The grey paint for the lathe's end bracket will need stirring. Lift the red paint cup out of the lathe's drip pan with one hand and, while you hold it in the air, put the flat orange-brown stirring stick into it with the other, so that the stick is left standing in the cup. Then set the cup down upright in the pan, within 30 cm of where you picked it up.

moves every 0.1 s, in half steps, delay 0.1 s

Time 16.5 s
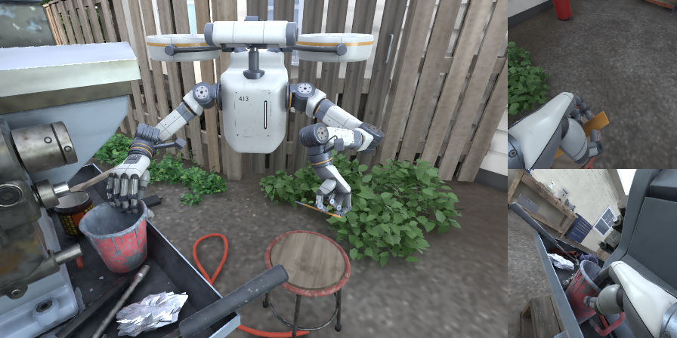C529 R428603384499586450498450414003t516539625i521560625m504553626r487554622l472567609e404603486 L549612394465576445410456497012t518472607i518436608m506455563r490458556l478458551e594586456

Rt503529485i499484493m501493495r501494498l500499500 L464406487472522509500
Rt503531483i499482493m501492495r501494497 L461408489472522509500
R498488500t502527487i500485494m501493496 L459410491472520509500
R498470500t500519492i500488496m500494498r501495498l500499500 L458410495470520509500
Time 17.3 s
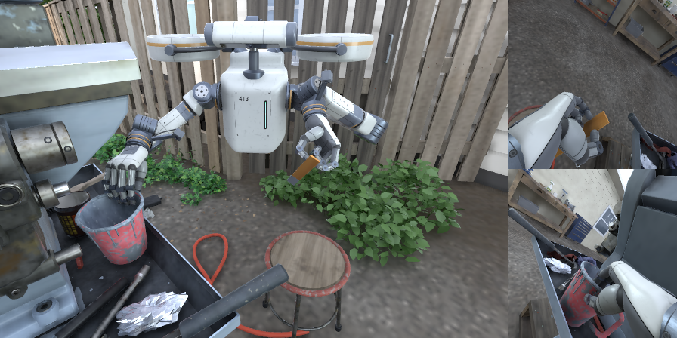C529 R428592384499587450498450413000t517541624i521558625m505553625r488552622l472566609e403598481 L531574391439545435422453541012t517472607i518436608m506455563r490458556l478458551e592577451

R515442507498496502500 L454412506472520509500
R536452513498490502500i499483493l500499500 L452412506472520507500
R555466520498486500500 L450412507472522509500e483476483
R566486526498484500500 L450414507472522509500
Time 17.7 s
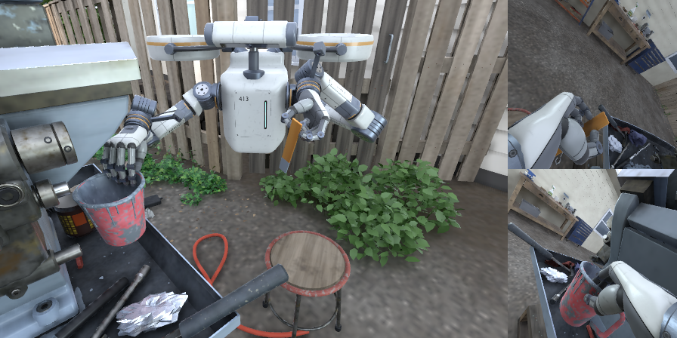C529 R433581386501586450502450414000t517541624i521558625m504552625r487552621l472564609e404594476 L520554393427527438433460562012t517472607i518436608m506455563r490458556l478458551e588573447

R574498529498482500500 L448418505472522509500
R578500530498480500500 L443418502470522509500
R576500530500480502500 L438422497468522510500
R578500530500480500500t500529485i501482492r501496499l500498500 L430426494468522510500
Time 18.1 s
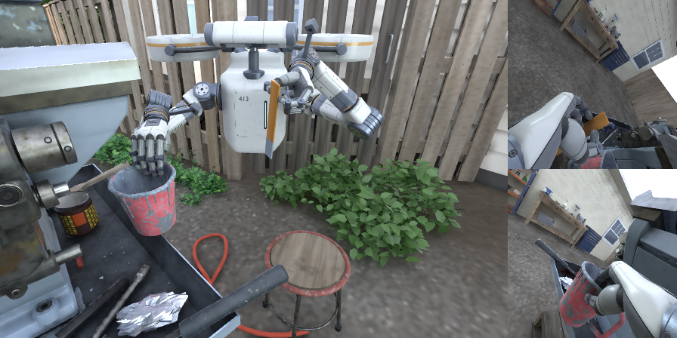C529 R449581392508586450514450415000t517541624i519558625m504552625r487551621l472564609e407596474 L507535394416510447447471580012t517472607i518436608m506455563r490458556l478458551e581570442

R572498529498482500500 L423440486468522510500
R563498525498484500500 L414460479470522511500e453510479
R553500520500486500500t499529485i498484493l500498500 L410478472470522509500
R540500515500490500500 L414494468472520507500
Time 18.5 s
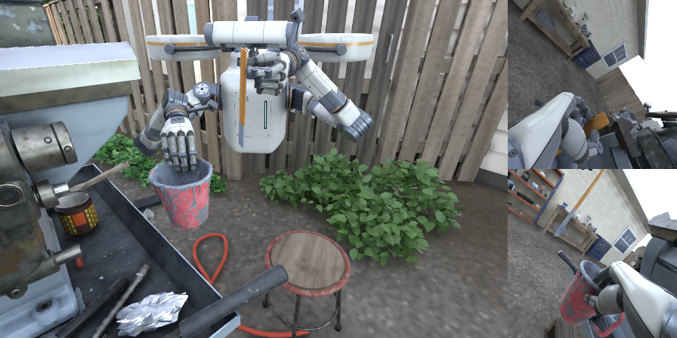C529 R465581398514587452525450417000t518540624i523557625m504552625r488552622l473564609e411597470 L489522391408492462464487592012t517472607i518436608m506455563r490458556l478458551e571571437

R523498508498494500500 L430504471481516507500
R509496504t498529485m500493496l500497499 L449506479487510506500
L468504486491506505500
L487502494496502501500
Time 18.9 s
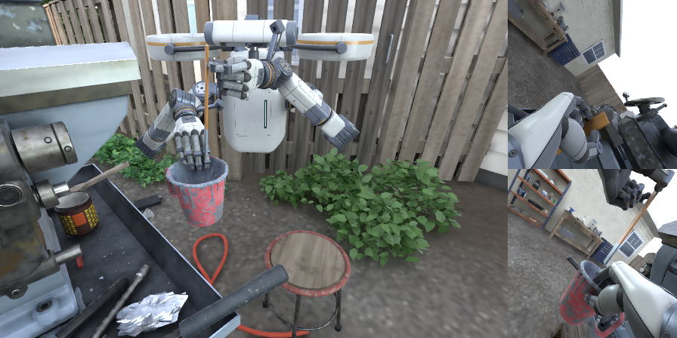C529 R469581399516587453528450418000t517541624i522558625m504552624r488552622l473563609e412597469 L475522386405483474474499597012t517472607i518436608m506455563r490458556l478458551e562576435

hold
hold
L500504500499500506500
L500510502498500512500
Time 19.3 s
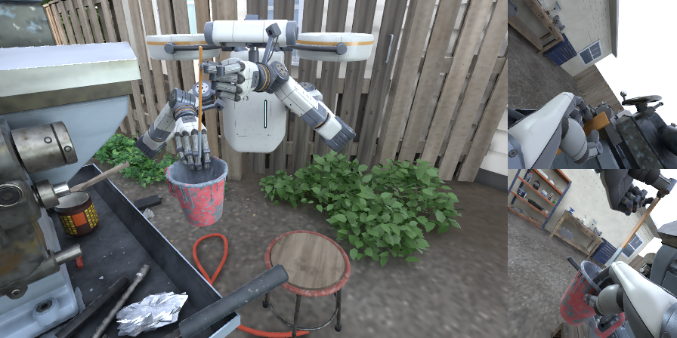C529 R469581399516587452528450418000t517541624i522558625m503552624r488551622l473562609e412597470 L474522386405481475474500597012t517472607i518436608m506455563r490458556l478458551e562577435

L498522502498500514500
L496534501496500513500e492546509
Rt497529485i498483493l500499500 L496544501e498544512
L498548500t499496497e501542514
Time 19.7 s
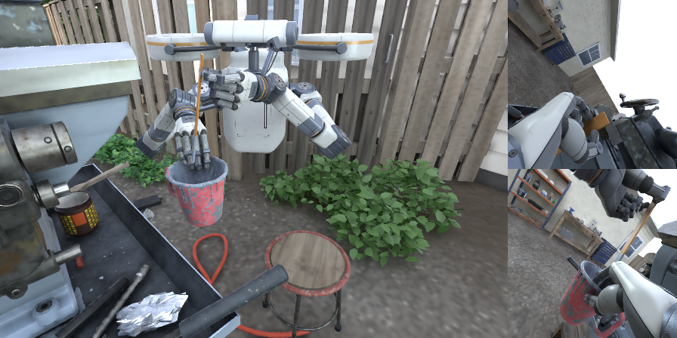C529 R469581399516587453528450418000t517540624i522558625m503552624r488551622l473562609e412598469 L474529386407473476475500597012t517472607i518436608m506455563r490458556l478458551e560586437

L502552500499500504500e503546519
L506560501499500506500e504554525
L514562502498500510500e502566535
L521564506496500511500e491582549
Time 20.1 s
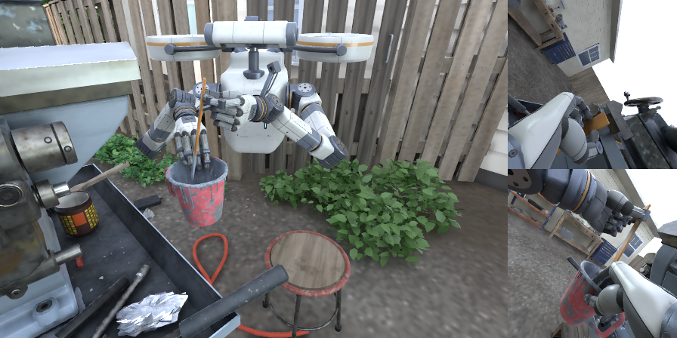C529 R469581399516587453528450418000t517540624i522558625m503552624r488552622l473563609e412598469 L475539386408470476475500597012t517472607i517435608m506455563r490458556l478458551e561598443

L523568506496498513500e488586557
Rt496529485 L523566506495498515500e489576561
L521558506496500513500e485564560
L520552504498500512500e480556557
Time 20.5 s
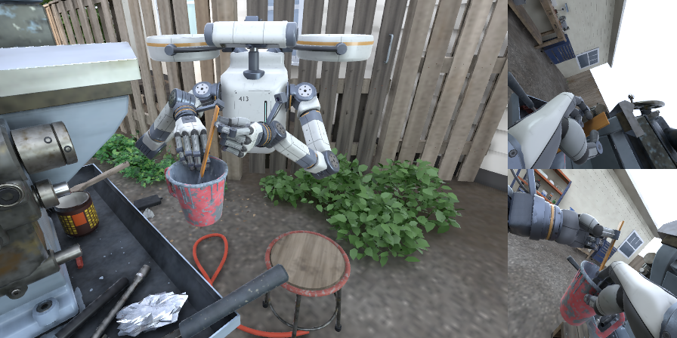C529 R469581399516587453528450418000t517540624i522558625m503552624r488552622l473563609e412598469 L480553388412460476474500597012t517472607i517435608m506455563r490458556l478458551e559614455

L516542503498500510500e482542546
L512530502499500508500e486528534
L510522502497500506500
L508522501499500504500
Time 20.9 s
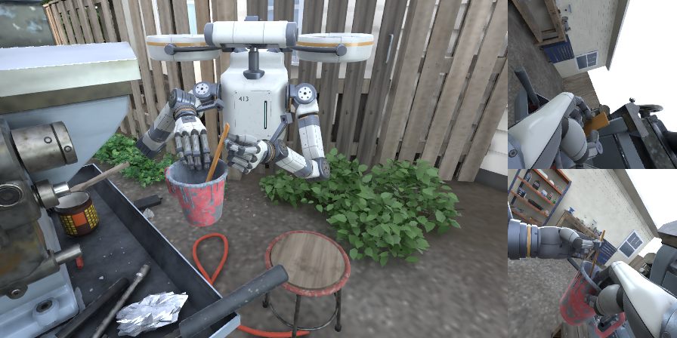C529 R469581399516587453528450418000t517540624i522558625m503552624r488552622l473563609e412598469 L483561389415453477474500597012t517472607i517435608m506455563r490458556l478458551e555621464

L506522503499500504500
Rt495529485i498483492l501498499 L506518503499500506500
L504512501
L502504500
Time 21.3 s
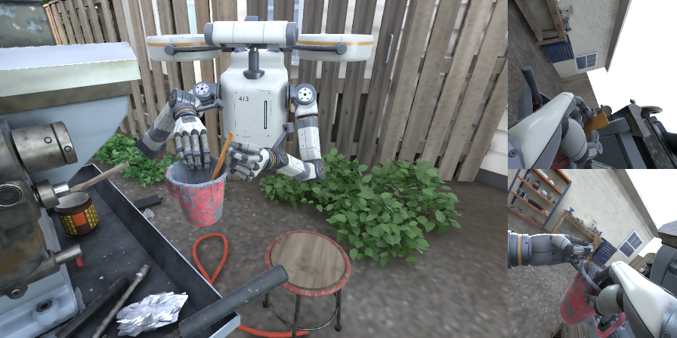C529 R469581399516587453528450418000t517540624i522557625m503552624r488552622l473563609e412598469 L484565389416450478474500597012t517472607i517435608m506455563r490458556l478458551e554624468

Rl500499500
hold
hold
hold
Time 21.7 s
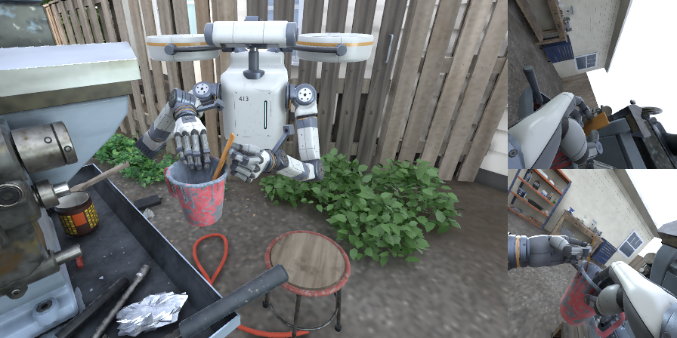C529 R469581399516587453528450418000t517540624i522557625m503552624r488552622l473563609e412598469 L485565389416450478474500597012t517472607i517435608m506455563r490458556l478458551e554624468

Lt499497498i501506497
Lt500499499i501502499
Lt500501500i500499500
Lt500504501i500497500
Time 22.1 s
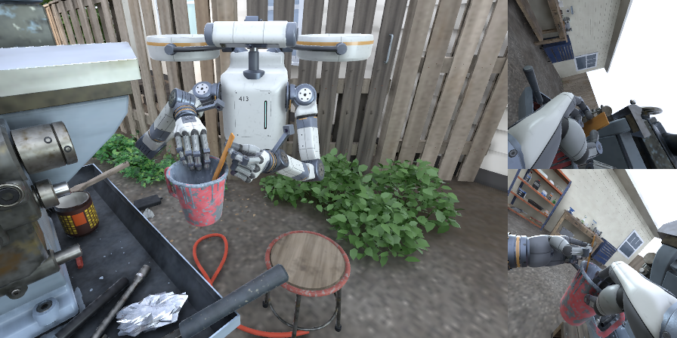C529 R469581399516587453528450418000t517540624i522557625m503552624r488552622l473564609e412598469 L485565389416450478474500597012t517472607i518435608m506455563r490458556l478458551e554624468

Lt499506501i499494500
Rt494529485 Lt498510501i498487500m500501505r500500503l500500503
Lt498509501m500501506r500501504l500501503
Lt499506499i499493499m500500506r500502507l501502506
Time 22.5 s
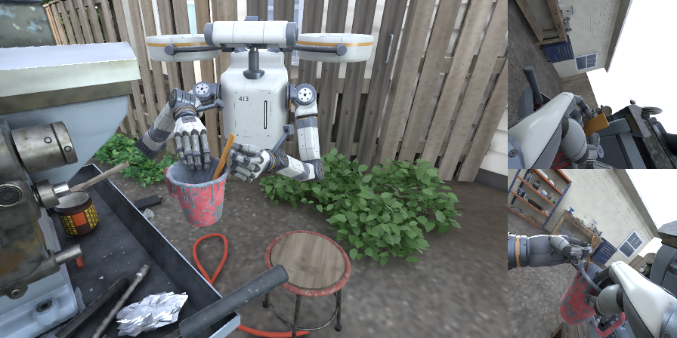C529 R469581399516587453528450418000t517540624i522557625m503552624r488552622l473564609e412598469 L485565389416450478474500597024t515480608i516426608m506456565r490458558l478459552e554624468

Lt501502499m500500506r500500504l500501503
Lm500500505r500500504l500500503
Lm500500504l500500502
Lm500500502r500500502
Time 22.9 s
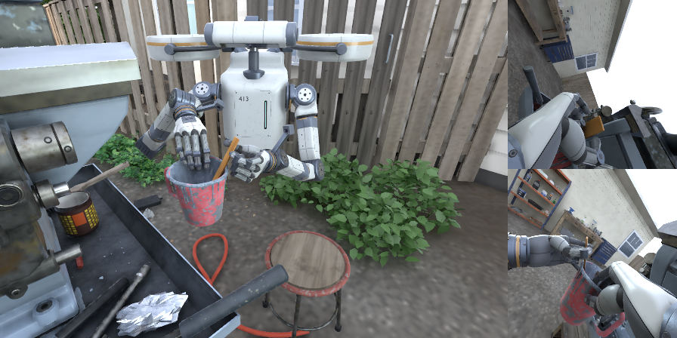C529 R469581399516587453528450418000t516540624i522557625m503552624r488552622l473564609e412598469 L485565389416450478474500597030t516484607i516422607m506456572r490459563l478460557e554624468

hold
Lr500501501l501500501
L502500500
L515508505r500501501
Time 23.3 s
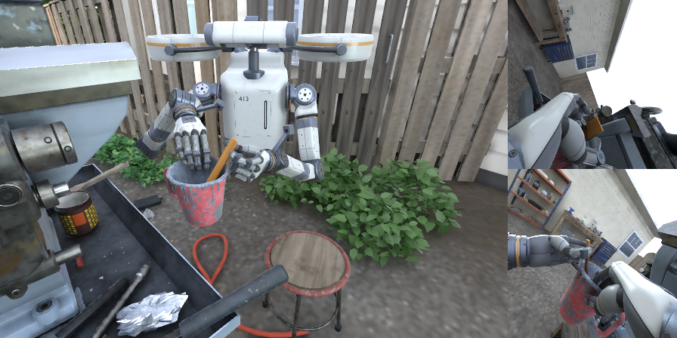C529 R469581399516587453528450418000t516540624i522557625m503552624r488552622l473564609e412598469 L485565389416450478474500597030t516484607i516422607m506456574r490459565l479460559e554624468

L531516510l500501501
L541522511
L549524513
L556520516498500500500
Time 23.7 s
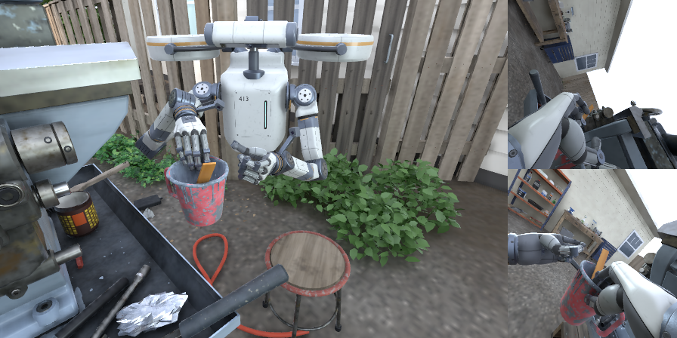C529 R469581399516587453528450418000t516540624i522557625m503552624r488552622l473564609e412598469 L493569391416450477474499597030t516484607i516422607m506456574r490460566l478461560e561625473

R496498499 L566512518
R483498495498504500500 L568504520
R466498488498510500500t493529485m502494497r501495497l500498499 L564500519
R449496481498514500500 L550500515
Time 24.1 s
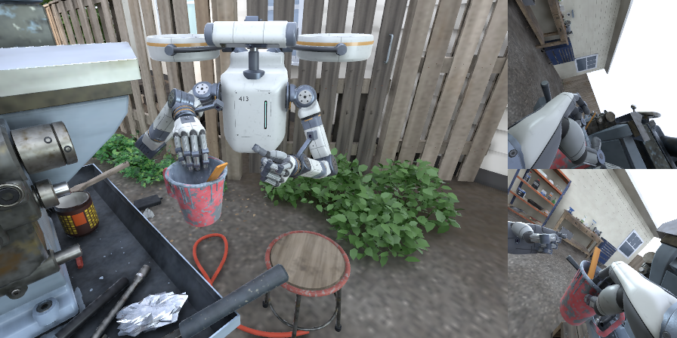C529 R465581398515586452525450417000t516540624i522557625m504552624r488552622l473564609e410597471 L507571395416450478474500597030t516484607i516422607m506456574r490460566l478461560e573624480

R435496476498516500500 L535500510
R425496475498518502500i497483492m500496498 L519500505
R423498474500520502500
R423496474498520500500
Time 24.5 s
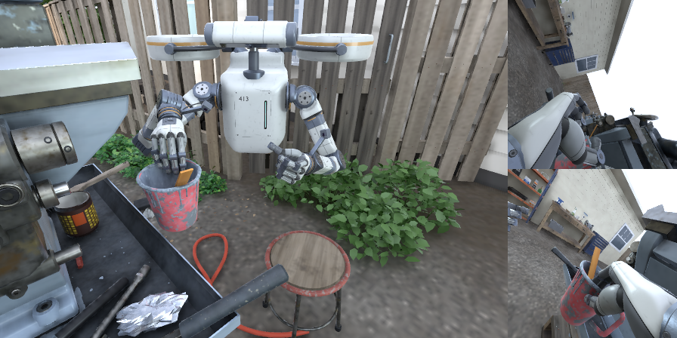C529 R450581393508587451514450415000t514541624i518557625m505553625r488552622l473563608e406596474 L512571396416450478474500597030t516484607i516422607m506456574r490460566l478461560e577623482

R422498472498520500500t496527486i502483493m500495497l500499500
R426502473498520502500
R431508476498520502500
R450528483498514500500
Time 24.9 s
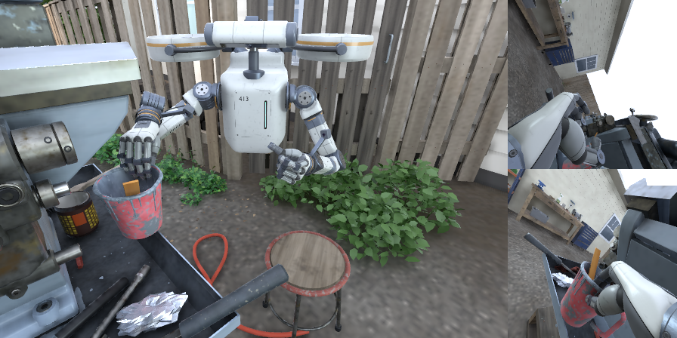C529 R435582387502586450502450414000t514540624i520558625m505553625r488553622l473564609e404595477 L512571396416450478474500597030t516484607i516422607m506456574r490460566l478461560e577623482

R468546488
R485556493498502502500l498498500
R494554497498502502500
R502544500
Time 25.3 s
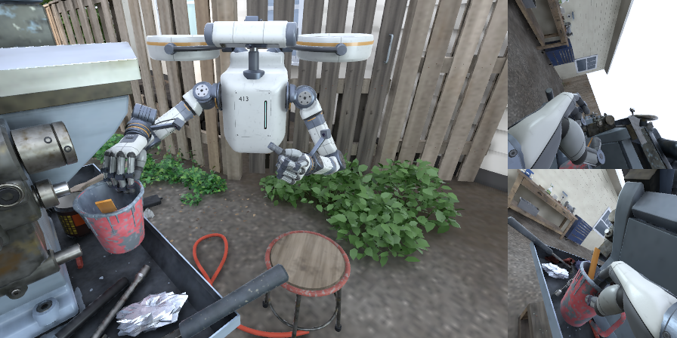C529 R428594385499586450498450414000t514540624i520558625m505553625r488553622l473564609e404600483 L512571396416450478474500597030t516484607i516422607m506456574r490460566l478461560e577623482

R500534500
R500526500t497528486l498497500
R500520500
R502510500
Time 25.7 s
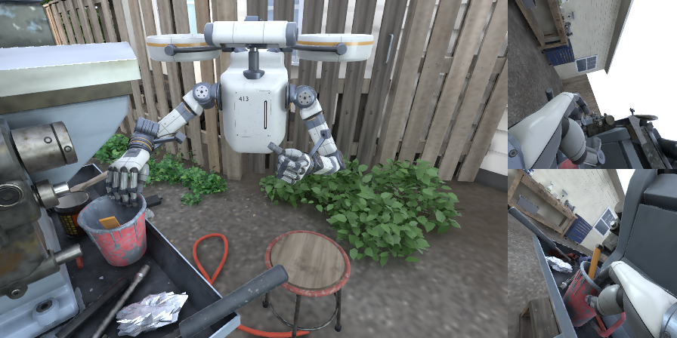C529 R428600385499586450498450414000t514540624i520558625m505553625r488552622l473564609e404602485 L512571396416450478474500597030t516484607i516422607m506456574r490460566l478461560e577623482

hold
R500498502t497528486l498496499
hold
R500500500500500500500t498521490i500487494m500496498r500496498l499498500
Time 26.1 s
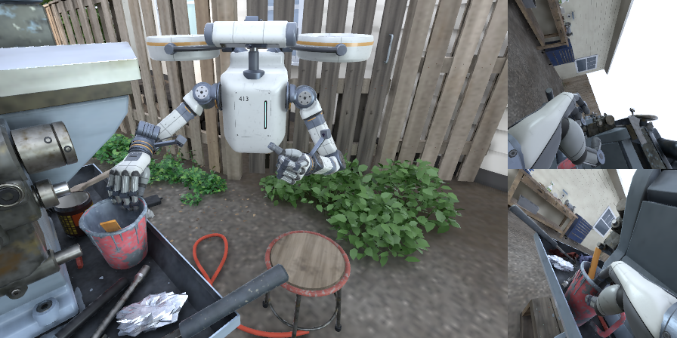C529 R428601385499586450498450414000t515540624i520558625m505552625r488552622l472562609e404603486 L512571396416450478474500597030t516484607i516422607m506456574r490460566l478461560e577623482

R500506500t499507497i500495498m500499499r500499500l499500500
R500510500t500499500i500501500m500501500r500502500l500502500
R500510500t499497500i500503500m500503500r500504500l500503500
R502504500t499495500i500505500m500505500r500504500l500506500
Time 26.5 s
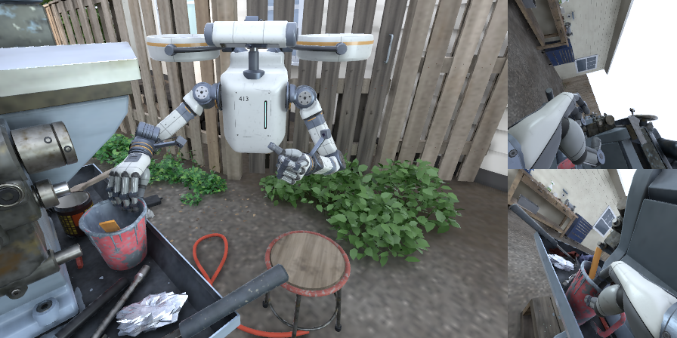C529 R428602385499586450498450414003t516539624i520559625m505554625r488553622l473564609e405603486 L512571396416450478474500597030t516484607i516422607m506456574r490460566l478461560e577623482

Rt499482500i500515500m500519500r500519500l499515500
Rt500478500i500520500m500516500l500513500
Rt500484500i500514500m500514500r500513500l500509500
R500498500i500503500m500508500r500508500
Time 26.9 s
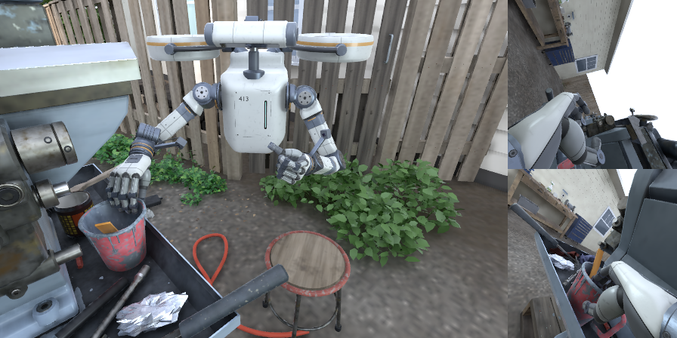C529 R428602385499586449498449414042t515518624i520578625m505571625r488572622l473578609e405603486 L512571396416450478474500597030t516484607i516422607m506456574r490460566l478461560e577623482

R500480502t500499500r500505500
R501458506
R501442506
R505438509i501500500e490468478
